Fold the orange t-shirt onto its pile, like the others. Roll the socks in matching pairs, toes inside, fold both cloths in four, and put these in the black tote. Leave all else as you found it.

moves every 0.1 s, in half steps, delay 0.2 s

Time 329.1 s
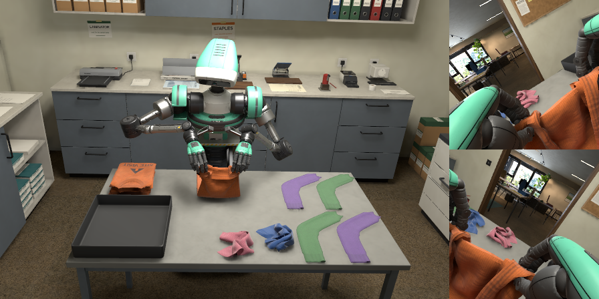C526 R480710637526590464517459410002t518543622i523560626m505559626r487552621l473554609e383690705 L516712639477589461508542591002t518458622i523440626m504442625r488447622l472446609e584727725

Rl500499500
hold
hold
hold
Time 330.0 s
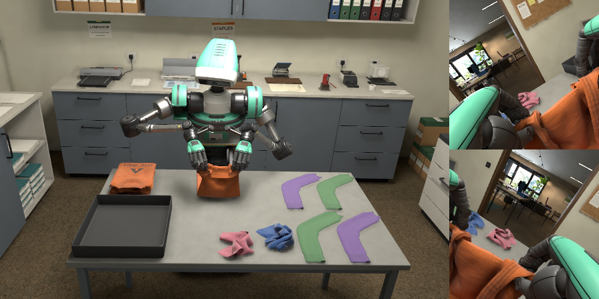C526 R480710637526590464517459410002t518543622i523560626m505559626r487552621l473553609e383690705 L516711639477589460508542590002t518458622i523440626m504442625r488447622l472446609e584727725

R502498487 L502500487 B493500500
R501498486 L501498486 B492500500
R500498484499500498500 L500498484 B491500500
R501500483 L500498481 B490500500
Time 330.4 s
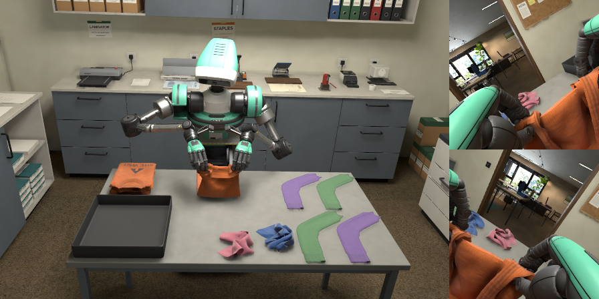C526 R480710637526590464517459410002t518543622i523560626m505559626r487552621l473553609e383690707 L516711639477589460508542590002t518458622i523440626m504442625r488447622l472446609e583727726

R502500480 L502498480 B489500500
R503498477 L503498477 B488500500
R503498475 L503500475 B487500500
R502498473 L503500475 B487500499
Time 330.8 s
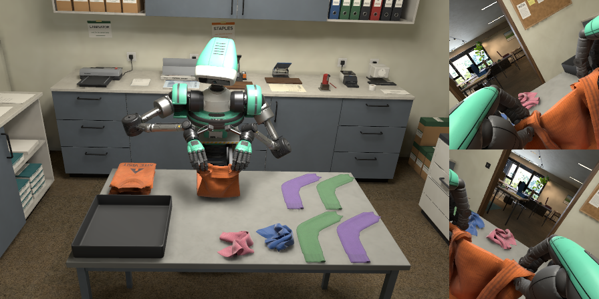C526 R480710637526589463517459411002t518543622i523560626m505559626r487552621l473553609e384690710 L516711639477589460508542590002t518458622i523440626m504442625r488447622l472446609e582726728

R502500473 L502498473 B486499499
R501500471 L501498471 B485499500
R501500471 L501500471 B484500500
R503498470e511494487 L503498470 B484500500
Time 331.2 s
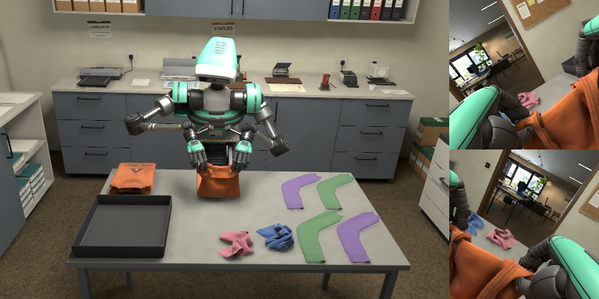C526 R479710637526589463516459411002t518543622i523560626m505559626r487552621l473553609e386691714 L516711639477589460508542590002t518458622i523440626m504442625r488447622l472446609e579725732

R505498469 L505498469 B484500500
R503498467 L503498467 B483500500
R501500467 L502500466 B483500500
R501498467 L502498468 B483500500
